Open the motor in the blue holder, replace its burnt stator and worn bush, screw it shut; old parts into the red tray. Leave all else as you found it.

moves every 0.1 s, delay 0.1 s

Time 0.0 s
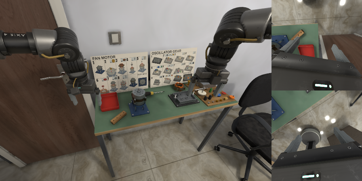C537 R577587353500600500600500497110e606505299 L441600352500600500400500503110e397517312 E502537

hold
L503493493500503500500e501491495
L508483483500508500500e502479489
L514471470500514500500e501471483
L518463462500518500500e501467479
L519460457500519500500e504461473
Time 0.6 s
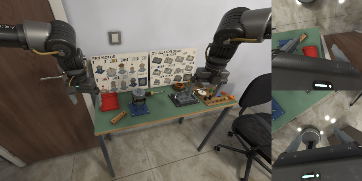C537 R577587354500600500600500497110e606505299 L445591343500600500402500518110e397508306 E502537

L520458456500520500500e505460471
L520458456499520500500e505464471
L521458456499520500500
L521458456499521500500
L521457456499521500500
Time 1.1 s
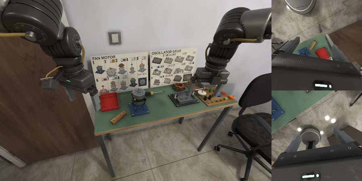C537 R577587354500600500600500497110e606505299 L454572323500600501412500548110e399491293 E502537

L519461460499519500500
L516468466499515500500
L510479477499510500500
L505490489
hold
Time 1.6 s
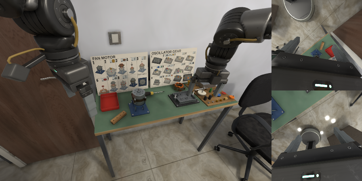C537 R577587354500600500600500497110e606505299 L461559309499600500425499566110e401484285 E502537

hold
hold
R500500499
R500505499e500506500 L500505499e500504497
R500514500e500514500 L500514500e500513497
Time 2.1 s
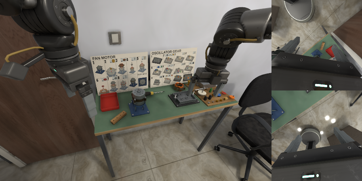C537 R577587354500600500600500497110e606505299 L461559309500600500425500566110e401484285 E502537

R500523500e500523500 L500523500e499522499
R500528501e501526501 L500528501e499526501
R500528500e501527501 L500528501e499526502
R500525500e500525500 L500524500e499524500
R500517499e499520499 L500517499e500520497
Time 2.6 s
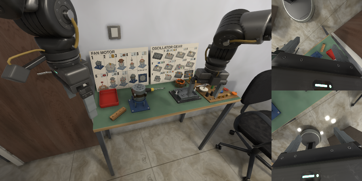C537 R577588353500600500600500497110e606506299 L461560309500600500425500566110e401484285 E502537

hold
hold
hold
R500501500
hold
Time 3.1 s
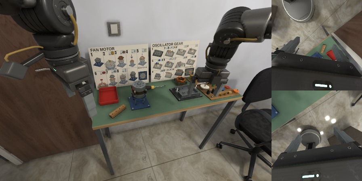C537 R577587354500600500600500497110e606505299 L461559309500600500425500566110e401483284 E502537

hold
B502500493
B507500477
R501500500 B512500459
L503501503500501500500 B515499450
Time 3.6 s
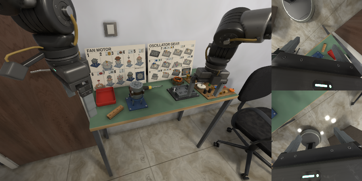C537 R577586354500600500600500497110e607505300 L461559309500600500425500566110e402483285 E502537

R503502501 B514499453
L501500500 B510500466
B506500486
R496497498 L496499496 B510500498
B521500502
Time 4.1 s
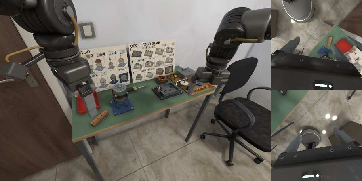C537 R577586354500600500600500497110e606505300 L461559309500600500426500567110e401484285 E502537

B535500501
B547500501
B556500500
B563500500
B565500500
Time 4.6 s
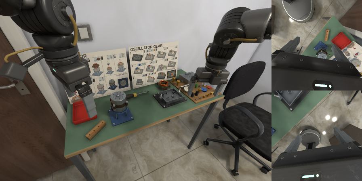C537 R577587353500600500600500497110e606505299 L461559309500600500426500567110e401483284 E502537

B565500501
B560500500
B554500500
B545500500
B532500500
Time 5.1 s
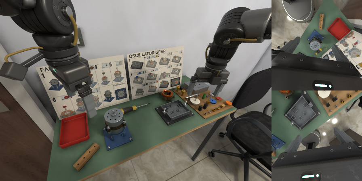C538 R577587353500600500600500497110e606505298 L461559309500600500426500567110e401483283 E502537

B519500500
B508500504
B506500517
R499499498 L499499498500499500500 B510500536
R497500502 B515501553
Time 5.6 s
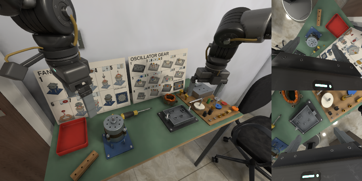C537 R577586354500600500600500497110e605505300 L461558309500600500425500567110e400484285 E502537

B517501560
B518501558
B515501548
B509500531
hold
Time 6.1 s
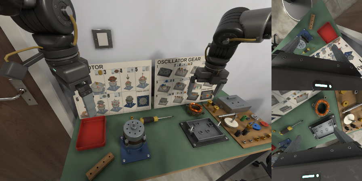C538 R577587354500600500600500497110e606505299 L461559309500600499425501566110e401484284 E502537

R503500498 L502499498
hold
hold
hold
hold
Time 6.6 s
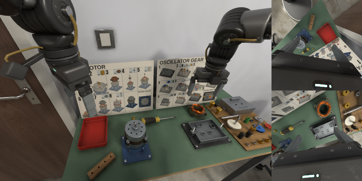C537 R577587354500600500600500497110e606505299 L461559309500600500425500566110e401484284 E502537

hold
hold
E499505
E497522
E494543
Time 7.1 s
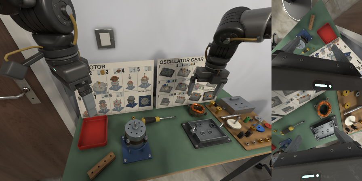C539 R577586354500600500600500497110e606505300 L460558309500600500425500566110e401483284 E501538

E493554
E494545
hold
hold
hold
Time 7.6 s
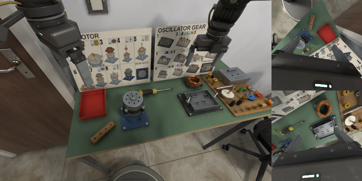C550 R573582358500600500600500500110e604501304 L458554310500600500423500564110e399479283 E500550

hold
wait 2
R487506499500488500460
R472512498500475501460
R456518496500461501460
R449521496500454501460e473502514
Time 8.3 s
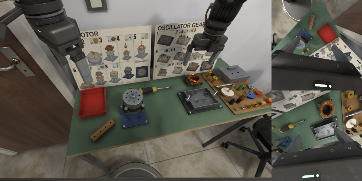C550 R567585358499600500598501520096e600502307 L458554310500600500423500564110e399479283 E500550

R446523496500450502460e472508518
R445524495500450502468e471512519
R444524495501449502500
R444524495501449502500
R445523496502449502500
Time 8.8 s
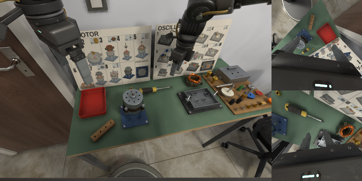C550 R541596356498600499553502585042e584506316 L458554310500600500423500564110e399479283 E500550

R446523496502451503500
R451523496502455502500e460507509
R458522497502462502500
R472523497501475501500
R486522498500488501500
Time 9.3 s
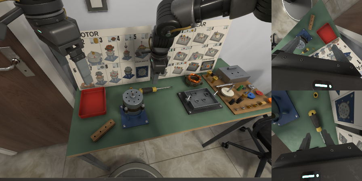C550 R518607354495600499483500599042e567510320 L458554310500600500423500564110e400479283 E500550

R497516499
hold
hold
hold
hold
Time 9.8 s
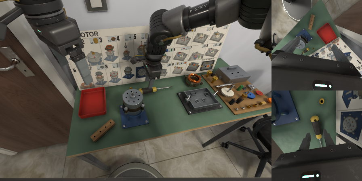C550 R516612353495600498477501597042e566513322 L458554310500600500423500564110e399479283 E500550

hold
hold
R497510500
R495520499
R494526499
R496524500
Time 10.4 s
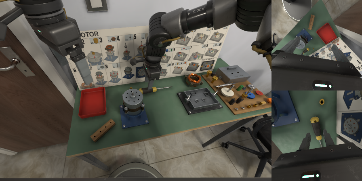C550 R515617353495600498477501597042e565517324 L458554310500600500423500564110e399479283 E500550

R497522500
R498520499
R499517499e501515505
R499513500e503515505
R500508500
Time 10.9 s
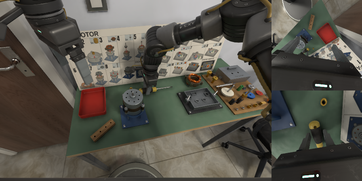C550 R514626353495600498477501597042e564525326 L458554310500600500423500564110e399479283 E500550

hold
hold
hold
R500499500501500500460
R500499500501500500460
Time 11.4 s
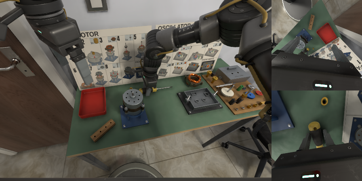C550 R514628353495600499477500597042e564526327 L458554310500600500423500564110e399479283 E500550

R500500500500500500460
R500500500500500500467
hold
hold
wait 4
R500486500 L506498502500513496460
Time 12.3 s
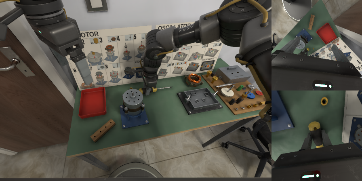C550 R514628353495600499477500597033e564526327 L458554310500600500423500564110e399479283 E500550

R500470499500500501500 L513495505501526492460
R498453497500501503500 L519492508503539487460
R496446492499502505500 L523491509506546485461e486510503
R492443485499504510500 L525490510509550483500e485511503
R489444479499505515500 L526490510511551483500e486512504
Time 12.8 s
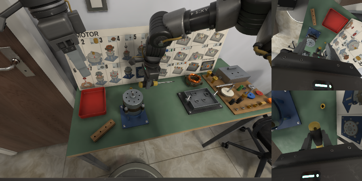C550 R513608351488599499480499598033e571514322 L467551314519598500474505596055e395483285 E500550

R488445475499505518500e547480483 L525489510514550483500e485513506
R487445474499505519500e547484482 L526489510517550484500e487514507
R487445473498505519500e545488482 L525489510519548484500e488514507
R486445473497506520500e543493482 L524489511522547483500e489515508
R486444473497505520500e541496482 L524489511524546483500e488514508
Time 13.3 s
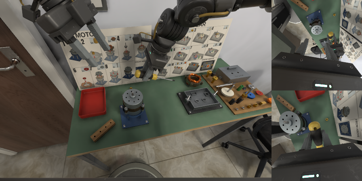C550 R507582339460591500490496599033e592506314 L479546319544590500549476584055e389489288 E500550

R487444474497505520500e538498483 L524489511527545483500e489515508
R487444474497505520500e535500483 L525488510529543483500e491515509
R488446475496505519500 L524488510530540484500e492515509
R489452478497504516500 L520489509528533486500e494513508
R491463483497503513500 L515492506523525489500e495511506
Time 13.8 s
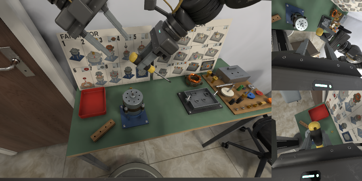C550 R501557327434575501499498600033e608506306 L490541324566575500574435518055e385495292 E500550

R494478491 L509495503514515493500e497507504
Le498503502
R500498500
hold
hold
hold
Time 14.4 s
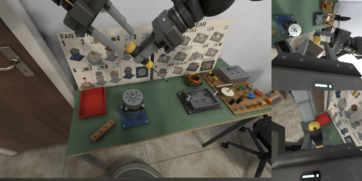C550 R500551324429571500500500600033e610506305 L492539324571571500571429500055e384497293 E500550

L508509500
L517517500
L524525500
L526525500
L524524500
L521520499e518503514
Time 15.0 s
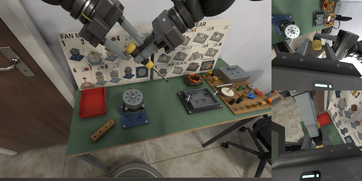C550 R500551325430571500500500600033e610506304 L501548324570571500571430500055e392499301 E500550

L513513499e511501508
hold
hold
hold
L500500501500500500460
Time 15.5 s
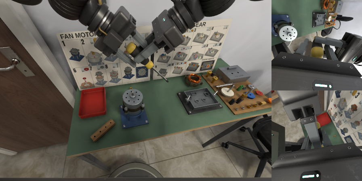C550 R500551325430571500500500600033e610506305 L505553324570571500571430500055e395499303 E500550

L500500501500500500460
L500500500500500500460
L500499499500500500460
L500499499500500500466
hold
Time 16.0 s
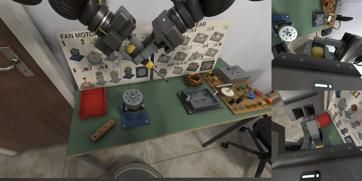C550 R500551324429571500500500600033e610506305 L505553324571571500571429500029e395499303 E500550

L500500500
hold
hold
R500500500500500500513
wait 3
R500500499
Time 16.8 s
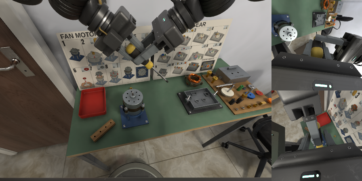C550 R500551325429571500500500600046e610506305 L505553324570571500571430500029e395499303 E500550

hold
R504495499
R513487500
R524477500
R534471499
R542476499 L500498498505506502500
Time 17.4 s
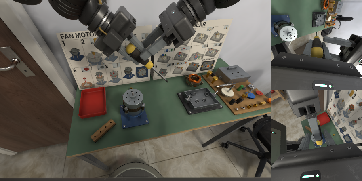C550 R507544324429571500500500600046e616505299 L505553324570571500571430500029e395499303 E500550

R548492500 L499497497515515505500
R551508500e537516475 L499495495524527509500
R553516500e537519473 L499494494531536512500
R552518499e535520473 L499492493533542513500
R551518499500500500500e532521473 L498491492533546514500
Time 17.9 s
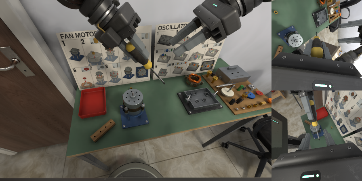C550 R531546324429571500501500600046e633512287 L504551322559580500567450445029e402490298 E500550

R545516499 L498491492530548514500
R537513500 L497491492528549514500e532468476
R525509500 L497491493526550514500
R512505500 L497491493524551514500
L497491492521553514500
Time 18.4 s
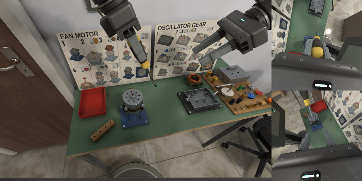C550 R546552324429570500500500600046e642519279 L503547319539592500506497400029e416476288 E500550

L497491492519553514500
L497492493516555514500
L497493494514555514500
L497497495511557514500e536489482
L497502497508559515500e536495490
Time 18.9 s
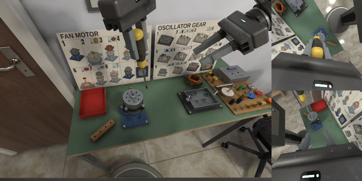C550 R546552324429571500500500600046e642519279 L502543316516599500426512434029e433467276 E500550

L497507498505554514500
L497511500503542511500
L498513500501526507500
R500499499 L498515499500513503500
L499514499
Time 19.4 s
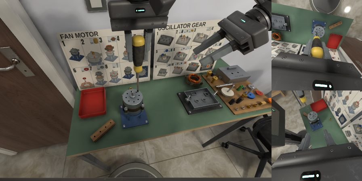C550 R546552324429571500500500600046e641518279 L501548315500600500401500489029e445467273 E500550

hold
hold
L500499500
hold
hold
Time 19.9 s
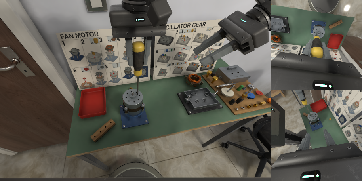C550 R546552324429571500500500600046e642518279 L501550315500600500401500490029e445467275 E500550

hold
L502500515
L505502529501500500500
L506511534
L505520527
L503524515
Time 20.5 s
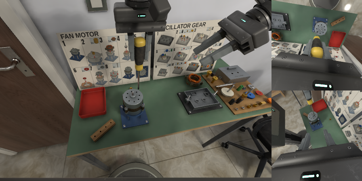C550 R546552324429571500501500600046e642518279 L502553325500600500401500490029e450471280 E500550

L501522505
L499515499
hold
hold
hold
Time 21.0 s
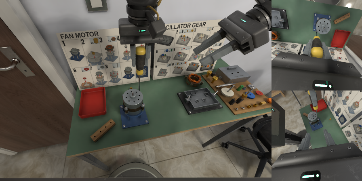C550 R546552324429571500500500600046e642518279 L503560327500600500401500490029e451473283 E500550

L501500500
L501502500
L500505500
L500508500
L500506500499500500500
L500504500
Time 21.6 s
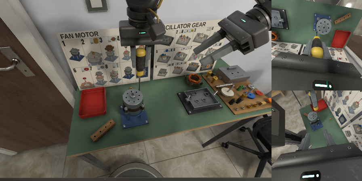C550 R546552324429571500500500600046e642518279 L503562327500600500401500490029e451473284 E500550

hold
hold
L500504500500475500500
L500504500500450500500
L500504500500433500500
